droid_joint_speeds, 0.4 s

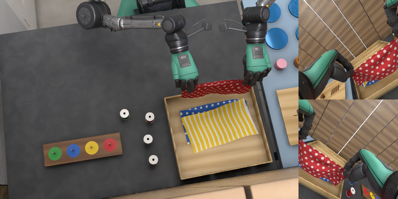R joints 51 26 -42 113 3 -80 47, 610 -88 178, 45 0 -89, 89 -1 45, 0, tips 15 29 123, 21 45 124, 7 43 124, -10 43 56, -22 42 51. L joints 69 43 -61 107 25 -57 53, 640 99 173, 44 -10 -89, -87 19 -46, 0, tips 15 -32 124, 24 -45 124, 6 -44 124, -10 -43 56, -22 -42 51. Torso joints 220. Base. Camera 879 -313 1327, -23 7 -97, 27 96 1

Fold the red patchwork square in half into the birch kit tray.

[0.22, -0.16, -0.03, -0.82, -0.16, 0.79, 0.01, 1.00, 0.000, 0.000, 0.000, 0.000, 0.000, 0.000, 0.000, 0.000, 0.000, 0.000, 0.000, 0.000, 0.000, 0.000, 0.000, 0.10, -0.49, -0.03, -0.91, -0.35, 0.56, -0.02, 1.00, 0.000, 0.000, 0.000, 0.000, 0.000, 0.000, 0.000, 0.000, 0.000, 0.000, 0.000, 0.000, 0.000, 0.000, 0.000, -0.001, 0.000, 0.000, 0.000]
